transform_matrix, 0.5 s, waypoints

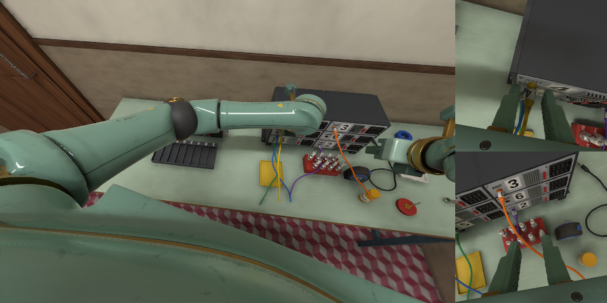R 461 -275 1044, 57 7 -82, 12 -99 0, 27. L 539 -28 965, 55 12 -83, 21 -98 0, 28. Base. Camera 107 22 1432, 49 17 -86, 33 -94 0
right matrix: 0.814 0.118 0.569 0.461 0.094 -0.993 0.071 -0.275 0.574 -0.004 -0.819 1.044; gripper: 0.027
left matrix: 0.809 0.214 0.547 0.539 0.178 -0.977 0.119 -0.028 0.560 0.002 -0.829 0.965; gripper: 0.028
base: 0.000 0.000 0.000

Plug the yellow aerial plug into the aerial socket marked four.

left matrix: 0.808 0.214 0.549 0.514 0.179 -0.977 0.118 -0.032 0.561 0.003 -0.828 0.998
